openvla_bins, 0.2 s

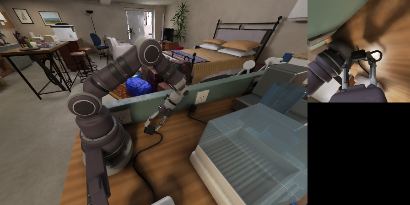R -5 97 432, -58 76 31, 79 43 43, 39. Camera 401, 0 -80 -60

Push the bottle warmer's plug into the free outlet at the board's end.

121 126 130 127 116 155 3
